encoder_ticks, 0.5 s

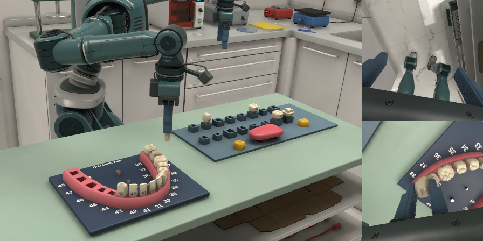R joints 96 115 -84 99 -91 102 -12, 213 -620 121, 0 0 -100, -7 -100 0, 21. L joints 98 32 -84 98 -82 99 -113, 454 112 159, 0 0 -100, 0 -100 0, 110. Torso joints 361. Base. Camera 156 -1611 560, 8 92 -39, 100 -7 5
3141,3356,1097,3173,1017,3212,1906,21,3165,2413,1092,3164,1119,3176,763,110,361,0,0,2048

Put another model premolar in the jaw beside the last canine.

3068,3382,1129,2955,1004,3175,1783,0,3162,2414,1090,3166,1117,3173,764,110,363,0,0,2048
